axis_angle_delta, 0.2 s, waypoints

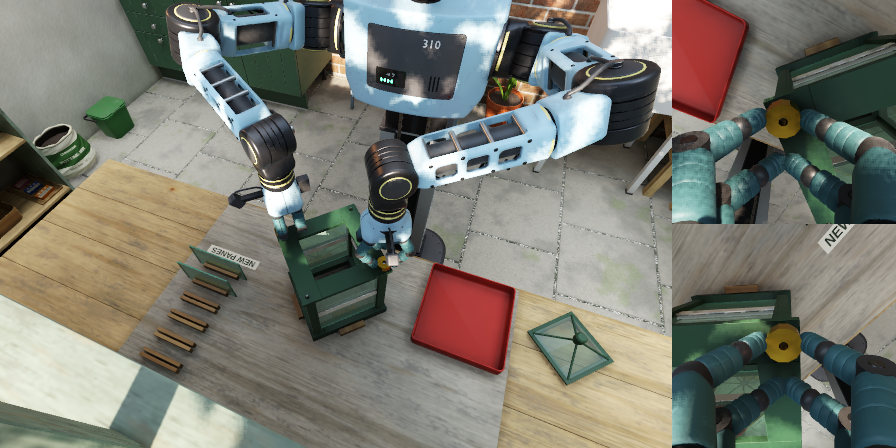R 483 -143 221, 0 0 -100, -76 -65 0, 19, tips 19 -18 131, 19 18 131, -19 7 127, -19 -5 127. L 487 53 222, -1 0 -100, 38 -93 -1, 20, tips 18 18 131, 19 -19 131, -19 -5 127, -19 7 127. Camera 846 125 810, -54 -25 -80, -35 93 -5

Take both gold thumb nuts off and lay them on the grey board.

right position: -0.6 -1.1 0.0; rotation: 0.00 0.00 1.00 40.5; gripper: 0.5; thumb: 0.0 1.3 -0.5; index: 0.0 -2.1 -0.9; middle: 0.0 -0.7 -0.3; ring: 0.0 0.7 -0.3
left position: 0.7 -1.0 0.0; rotation: 0.00 0.00 1.00 40.5; gripper: 0.5; thumb: 0.0 -1.3 -0.5; index: 0.0 2.1 -0.8; middle: 0.0 0.7 -0.4; ring: 0.0 -0.6 -0.3
